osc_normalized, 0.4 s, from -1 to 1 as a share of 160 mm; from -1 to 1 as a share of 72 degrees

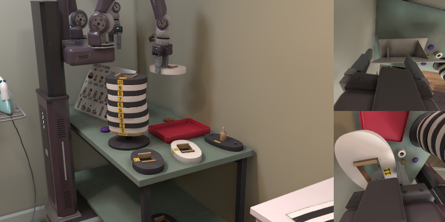R 300 -326 1025, -2 11 -99, -95 -32 -2, 37. L 301 232 1080, -1 0 -100, 0 -100 0, 94. Base. Camera -611 -1939 1366, 48 83 -28, 86 -51 -1

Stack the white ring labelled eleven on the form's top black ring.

[-0.476, -0.371, 0.280, -0.001, 0.002, 0.127, 0.42, 0.000, 0.000, 0.000, 0.000, 0.000, 0.000, -1.00, 0.000, 0.000, 0.000]
